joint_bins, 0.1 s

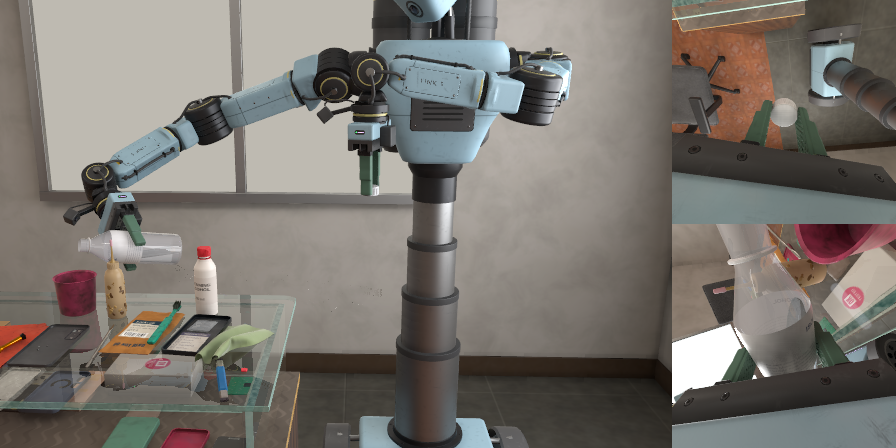R joints -34 68 20 57 -37 71 -21, 298 -634 107, 64 53 -56, -36 -43 -83, 63. L joints 84 -14 -81 77 82 -100 161, 351 -161 258, 0 2 -100, -94 34 1, 31. Torso joints 392. Camera 1553 -185 493, -97 -3 -25, -3 100 0

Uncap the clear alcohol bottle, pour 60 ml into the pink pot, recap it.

137 129 119 120 130 135 131 134 128 128 128 128 128 128 128 58 128
